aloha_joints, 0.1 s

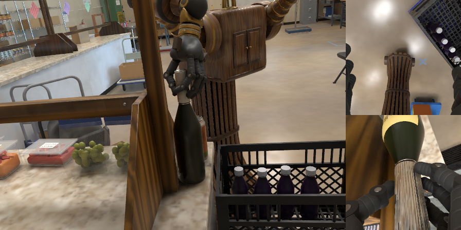R joints -12 123 88 -84 71 167, 515 -675 1194, 15 -43 -89, 95 32 1, 26, tips 0 -16 141, 23 22 145, 0 27 146, -23 5 140. L joints 114 -20 3 9 -115 112, 668 -5 1311, 0 0 -100, 0 -100 0, 126, tips 0 76 145, 23 -74 147, 0 -74 147, -23 -74 147. Torso joints 753. Camera 1137 -1113 1415, -79 51 -35, 58 81 -13
[1.981, -0.350, 0.054, 0.152, -2.009, 1.959, 1.00, 0.000, 0.076, 0.145, 0.023, -0.074, 0.147, 0.000, -0.074, 0.147, -0.023, -0.074, 0.147, -0.201, 2.140, 1.543, -1.471, 1.238, 2.920, 0.21, 0.000, -0.016, 0.141, 0.023, 0.022, 0.145, 0.000, 0.027, 0.146, -0.023, 0.005, 0.140, 0.753]

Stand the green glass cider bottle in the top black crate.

[1.982, -0.350, 0.053, 0.152, -2.009, 1.959, 1.00, 0.000, 0.076, 0.145, 0.023, -0.074, 0.147, 0.000, -0.074, 0.147, -0.023, -0.074, 0.147, -0.189, 2.149, 1.550, -1.476, 1.254, 2.922, 0.09, 0.000, 0.011, 0.124, 0.023, 0.005, 0.139, 0.000, 0.010, 0.142, -0.023, -0.008, 0.132, 0.753]
